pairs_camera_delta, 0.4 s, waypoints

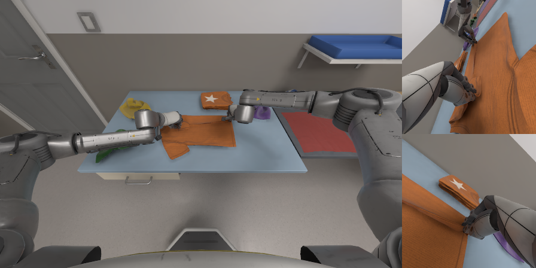R 176 -91 821, 0 45 89, 0 -89 45, 0, tips 18 46 134, 26 55 136, 5 53 135, -11 51 131. L -135 -44 770, 0 29 96, -85 51 -16, 0, tips 17 -42 135, 26 -54 136, 9 -53 136, -11 -52 131. Base. Head 0 48. Camera 1340, 0 -67 -75

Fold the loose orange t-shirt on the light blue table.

R: position x=+0 y=+10 z=-7 rotation rx=-0.3 ry=+0.1 rz=-0.1 thumb thumb_x=+6 thumb_y=+39 thumb_z=-23 index index_x=-8 index_y=-26 index_z=-13 middle middle_x=+0 middle_y=-12 middle_z=-7 ring ring_x=+0 ring_y=+0 ring_z=+0 | L: position x=+0 y=+3 z=+3 rotation rx=-0.2 ry=+0.0 rz=-0.2 thumb thumb_x=+6 thumb_y=-44 thumb_z=-25 index index_x=-9 index_y=+26 index_z=-13 middle middle_x=-3 middle_y=+12 middle_z=-7 ring ring_x=+0 ring_y=+0 ring_z=+0 | base forward=+0 left=+0 turn_left=+0.0
